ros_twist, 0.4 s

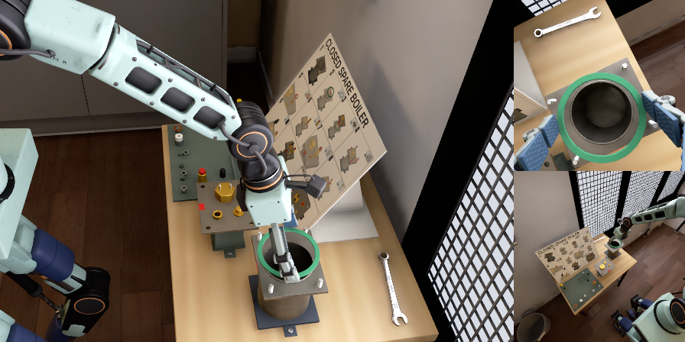R 599 -123 949, 31 -3 -95, -10 -100 0, 109. Base. Camera 458 -718 1735, 8 71 -70, 100 -7 5

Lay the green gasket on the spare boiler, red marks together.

twist: {linear: {x: 0.004, y: 0.001, z: -0.047}, angular: {x: -0.01, y: -0.01, z: 0.01}}
gripper: {position: 0.105}
cmd_vel: {linear: {x: 0.000, y: 0.000}, angular: {z: 0.000}}
